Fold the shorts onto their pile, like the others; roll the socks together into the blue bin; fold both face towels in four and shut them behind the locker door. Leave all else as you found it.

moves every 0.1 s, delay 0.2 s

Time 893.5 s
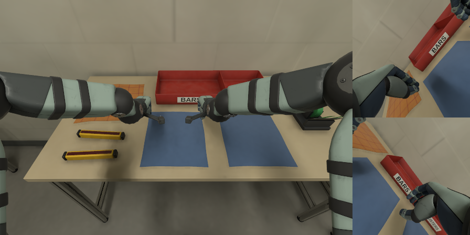C546 R521618365499597526494474596026t512520605i518559606m503559605r490559602e555531287 L469619364501597526496526404000t512465604i518458605m504459605r490458602e425538290 E500546

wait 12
Lt500497498
Li500501499
hold
hold
hold
hold
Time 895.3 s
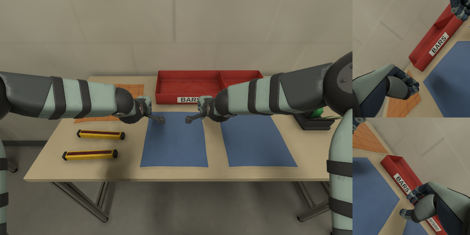C546 R521618365499597526494474596026t512520605i518559606m503559605r490559602e554531287 L469619364501597526496526404000t512466604i518459605m504459605r490458602e425538290 E500546

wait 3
Li500499500
hold
R500499500t500504500i500496500m500497500r500497500 L500500500t500497499
R500500503499500500500t500505500i500494500m500495500r500495500 L500500503499500500500t500500499i501495501m500498500r500498500
R500501507498500500500t500505500i500494500m500495500r500495500 L500500507498500500500t500503500i501492501m500495500r500496500
R500502511497500500500t500505500i500494500m500495500r500495500 L501502511497500500500t500506501i501492501m500491501r500493500
R500504513497500500500t501507498i500495498m500498499r500498500 L501504513497500500500t500503501i500493501m500495501r500496500
R500505515496500500500t500501500i500500499m500499500 L500505515496500500500t500505500i500491500m500494500r500495500
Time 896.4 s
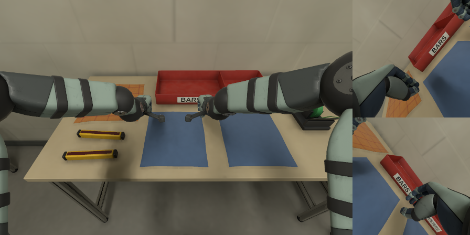C546 R521619367499597524494476597018t513524605i518554606m503555605r490555602e554532288 L469619366501597525496525403000t512467603i518458605m504458605r490456602e426538290 E500546

R500506516496500499500t500496500i500505500m500503500r500503500 L500506516496500500500t500502500i500494500m500498500r500498500
R499507516496500499500 L500507516496500500500t501504500i500493499m500495500r500495500
R499509515496500500500t500495500i500505500m500503500r500504500 L500508515496500501500t501501500i500498499m500499500r500498500
R500510515496500500500t500496500i500504500m500504500r500504500 L500509515496500500500t501504501i500496500m500496500r500496500
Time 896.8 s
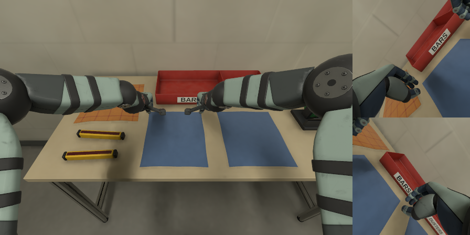C546 R521621374499598519494481598013t513527604i518552605m503553605r490553602e552537291 L469622373501598519496519402009t512472604i518451606m504450605r490451602e429542293 E500546

R500510514496500500500m500502500 L501510515496500500500t500502501i499498500
R499510514496500500500t500495500i500505500m500505500r500505500 L500510514496500500500t500505501i499495500m500494500r500494500
R500512514496500500500t500497500i500503500m500502500r500502500 L500511514496500500500t500501500i499498500m500498500r500498500
R500514514496500500500t500496500i500503500m500504500r500503500 L500513515496500500500t500504500i500495500m500496500r500495500
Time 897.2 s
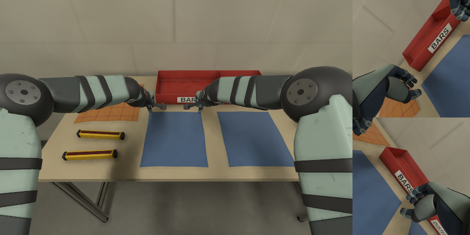C546 R520625381500599512494488599023t513522604i518557605m503558605r490558602e549544295 L469626379501599512496512401016t512475605i518447606m504447605r490447602e433547297 E500546

R500516515496500500500m500502500 L500516515496500501500t500506500i500494500m500494500r500494500
R500518515496500499500 L499518514496500501500
R500518511496500499500 L500519511496500500500
R500516505497500500500 L500517506497500500500
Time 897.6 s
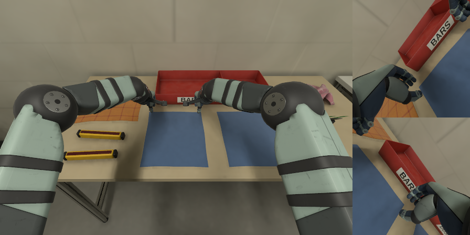C546 R520632387499600505494495600031t513518604i518561605m503561605r489561602e545554299 L469633386500600506496506400025t512479605i517442606m504442605r490441602e439556300 E500546

R500514501498500500500 L500515502498500500500
R500511499 L500512499
R500508498 L500509498
R501505498 L500506498
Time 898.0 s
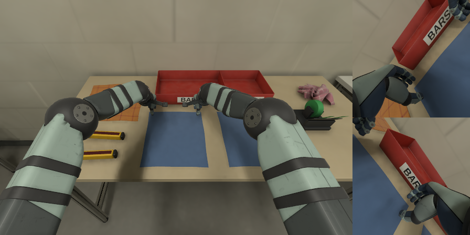C546 R520639391500600500493500600032t512517604i518561605m503562605r489562602e541564302 L469641389500600500496500400032t512483605i517439606m504438606r490438602e444565303 E500546

R501503498 L500503499
L500501499
hold
hold
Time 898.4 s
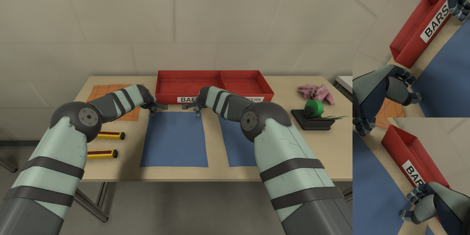C546 R520642391500600500493500600032t512517604i518561605m503562605r489562602e541566302 L469644390500600500496500400032t512483605i517439606m504438606r490438602e445567303 E500546

hold
hold
L499499498
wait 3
R500501498 L500500498
R500502498 L500502498
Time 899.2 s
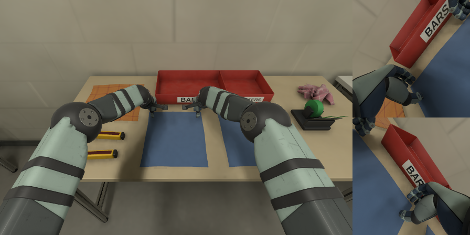C546 R520642391500600500493500600032t512517604i518561605m503562605r489562602e541566302 L469644390500600500496500400032t512483605i517439606m504438606r490438602e445567303 E500546

R500504498 L500504498
R500505499 L500505498
R501505499 L500506498
R501504498 L500506498
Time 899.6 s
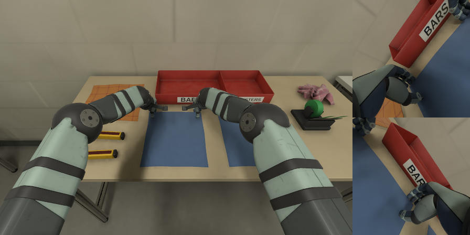C546 R520644391500600500493500600032t512517604i518561605m503562605r489562602e541567302 L469646390500600500496500400032t512483605i517439606m504438606r490438602e445568303 E500546

R501504498 L500504498
R500503498 L499502498
hold
Ri500501500 L500503499
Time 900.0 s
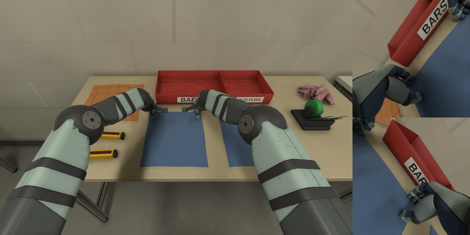C546 R520646391500600500493500600032t512517604i518561605m503561605r489562602e541569303 L469648390500600500496500400032t512483605i517439606m504438606r490438602e445569304 E500546

hold
Lt501500500
Rt500502500i500500501m500499500r500498500 Lt501498499i500502500m500502500r500502500
Rt501506499i500498500 Lt501497499
Rt502520495i499490498m500495499
Rt503531489i499483495m501491497 Li500502500
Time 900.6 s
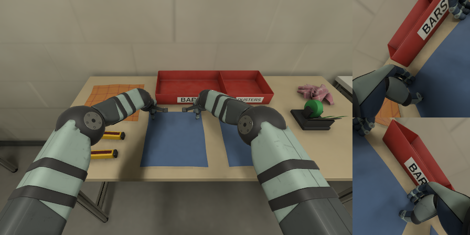C546 R520646392500600500494500600032t512517604i518561605m503561605r490562602e541570303 L469648390500600500496500400032t512483605i517439606m504438605r490438602e446570304 E500546

Rt502525490m501491497 Lt501493499i500505499m500502499
Rt499485504i501508502m500503501 Lt501487498i500508498m500504499
Ri501511503m499507503 L500502497i500507498
Ri501511503 Lt500494499i500502499m500502500
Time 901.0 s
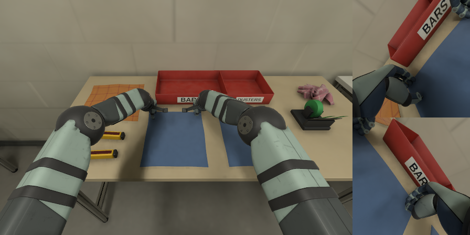C546 R520646391500600500493500600000t514542597i517549602m504553602r490560602e541570303 L469648390500600501496501400025t513479604i517442605m504441605r490440602e445570304 E500546

Ri500509502m500504502 Lt500501500i500498500m500499500
Rt499495501i500506501m500503501 Lt499510502i500493502m500497501
R500500499500500500500t499496501i500506501 L500499499t499510502m500496501
Ri500505501 Lt499510502i500494501m499496501
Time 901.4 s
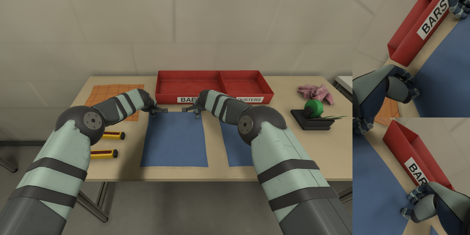C546 R520646391500600500493500600025t513521604i518558605m503559605r490560602e541570303 L469648390500600501496501400014t513471602i517446604m504443604r490440602e445570304 E500546

Rt500498500 Lt499508501m500498500
Li500497500m499500500
Rt500499500i500501501m500499500 L500501498t500506501i500499500m500501500
Rt500502500i500498500m500497500r500499500 Lt500500501i500502500m500502500r500502500
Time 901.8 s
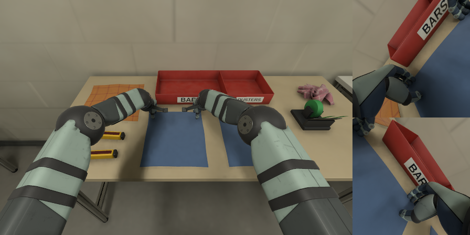C546 R520646391500600500493500600031t512518605i518562606m503561606r490560602e541570303 L469648390500600500496500400027t513479604i517440605m503440605r490440602e446570304 E500546

R501502497t501508499i500495499m500497499 L500502498t501495500
R501503496499500500500t502520495i500488497m500494498r500497500 L500504497t501484497i500508499m500504499r500504500
Rt503529489i499482495m500492497 Lt503472490i500514496m500507497
Rt504533483i499479492m501489496 Lt505463482i499520493m501511496r500502500
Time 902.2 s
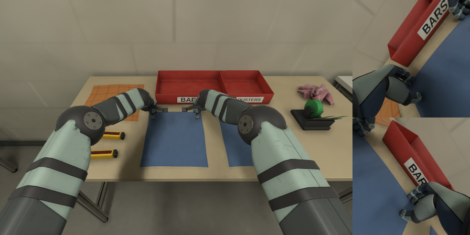C546 R520646391500600501493499600028t513519605i518561606m503559605r490559602e541569303 L469648390500600500496500400028t512481605i517441605m503441605r490441602e446570304 E500546

Rt502521489i499486495 Lt503475487
R500500498t498481507i501508503m500505503 Lt498519507i501492503m500496503
Ri501508503 Lt499521508
Li501492503
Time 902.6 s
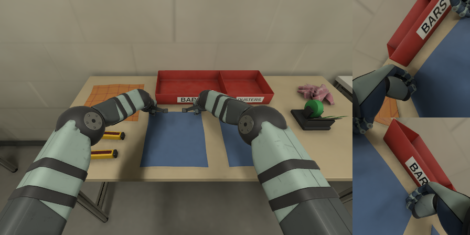C546 R520646391500600500493500600000t514544597i517548602m504548601r490557602e541569303 L469648390500600500496500400000t514456597i517452602m504451602r490444602e446570304 E500546

Rt500492502i501505502m500502501r500498500 Lt500508502i501495502m500498501r500502500
Rt500497501m500500501 Lt500505501
Ri500504502m500501501r500499500 Li500498501m500500501r500501500
Rt500501501i500500501m500498501r500497500 Lt500500501i500502500m500503500r500503500
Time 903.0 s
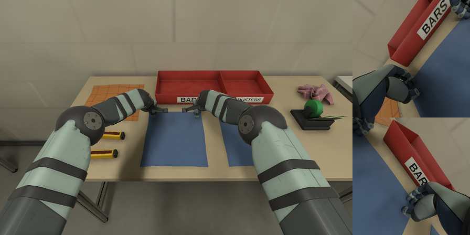C546 R520646391500600500493500600016t513526604i518553604m504554605r490556602e541569303 L469648390500600501496501400015t513473604i518446605m503445605r490444602e445570304 E500546

Rt501508498i500497499m500498499 Lt501488497i499507498m500504499
Rt502523491i499488495m500493497 Lt503474489i499516494m500508497
Rt504533484i499482492m500490496 Lt504466482i499519491m500510495
Rt503522489i499487495m500493497 Lt503479489i500512495m500507498
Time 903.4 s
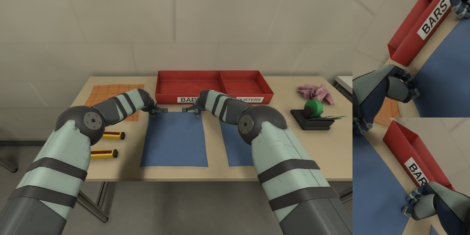C546 R520646391500600500494500600005t513533602i518549604m504551604r490553602e541570303 L469648390500600500496500400000t514464601i517453603m504449604r490448602e445570304 E500546

Rt502509496i500493498m500498500r500498500 Lt502490496i500507498m500502500r500502500
Rt503513493i500488496m500497499 Lt504487493i499512495m500503499
Rt500488506i501505502m500503503 Lt500512505i499495502m500497502
Ri500502502m500501503r500497500 Lt500512505i500499502m500499502r500503500
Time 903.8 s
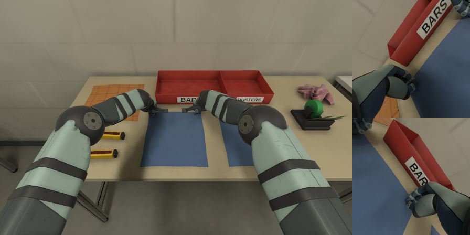C546 R520646391500600500494500600000t513542599i517547603m504546603r490552602e541569303 L469648390500600501496501400000t512457599i518454603m503454603r490449602e445570304 E500546

Rt501496502i499501500m500502501 Lt501503503i501499501m500498502r500502500
R500502499t502512495i499494498m500497499 Lt503487495i500506498m500503499
Rt500499501i500501501m500499501r500498500 Lt504475488i500511495m500506497r500504500
Rt500498502i500500501m500497501r500495500 Lt505471482i499516492m501509496
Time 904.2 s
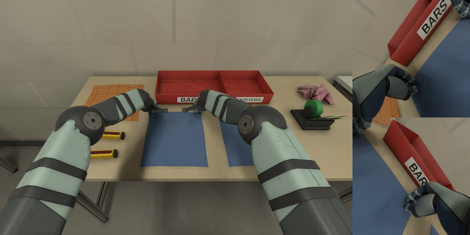C546 R520646391500600500494500600000t513537602i518546604m503547604r490549602e541570303 L469648390500600501496501400000t513463603i517454604m503453604r490452602e445570304 E500546

Rt500498502i500500501m500497501r500495500 Li499516492
Rt500501501i500498501m500496500r500495500 Lr500502500
Ri500497501 Lt500509505i499499502m499500502r500503500
Ri500496500m500498500 Lt500508505i499500502m499502502
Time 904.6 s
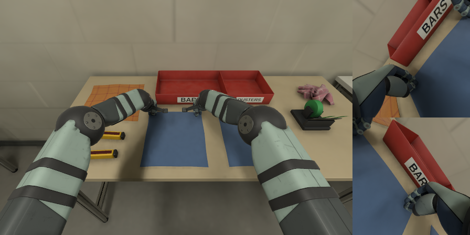C546 R520646391500600500493500600000t512536604i518546605m503543605r490544602e541569303 L469648390500600501496501400000t512455600i518455604m504455604r490455602e445570304 E500546

Rt501509497i499495498m500497499 Li500501501
Rt503523489i499487494m501493497 Li500504500m500503500
Rt505533480i498482490m501490494 Lt502498499i500503499m500501499
Rt506535477i498480489m501489494 Li499503499
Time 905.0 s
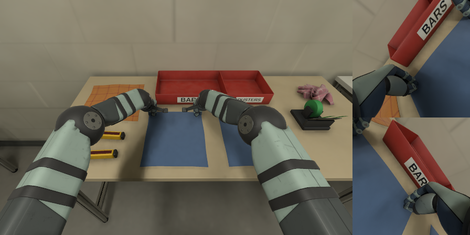C546 R520646391500600500494500600000t512536604i518543605m503542605r490542602e541570303 L469648390500600501496501400000t511461604i518455605m503457605r490458602e445570304 E500546

Rm501489494 Lt503487494i499509496m501504498
Rt506527481 Lt505473484i498517491m501509495
R500499499500500500500t506521485i498484491m502492496 L500499499500500500500t506468479i498522488m501511494
Rt506518487i498486492m501494496 Li497521489
